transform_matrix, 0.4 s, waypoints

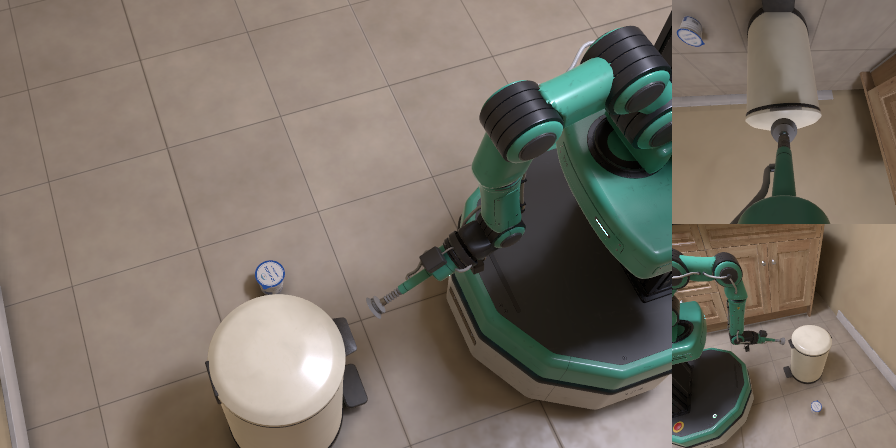R 510 38 410, 86 7 -51, -9 100 0, 40. Camera 779 581 1823, -16 -45 -88, -94 33 0
matrix: -0.504 -0.086 0.859 0.510 -0.043 0.996 0.075 0.038 -0.863 0.001 -0.506 0.410; gripper: 0.040

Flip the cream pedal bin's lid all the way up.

matrix: -0.504 -0.086 0.859 0.513 -0.042 0.996 0.075 0.039 -0.862 0.001 -0.506 0.357
